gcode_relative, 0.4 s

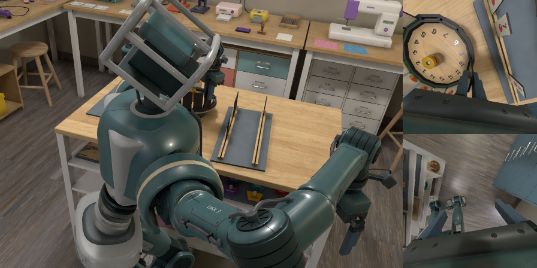R 343 -337 254, 0 0 -100, 0 -100 0, 110. L 354 499 125, -2 6 -100, 38 -92 -6, 10. Base. Camera -115 -772 835, 28 78 -55, 95 -29 7

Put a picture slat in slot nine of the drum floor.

T2 G91 G1 X-0.3 Y-0.2 Z3.5 A0.0 B0.0 C0.0 S22.0
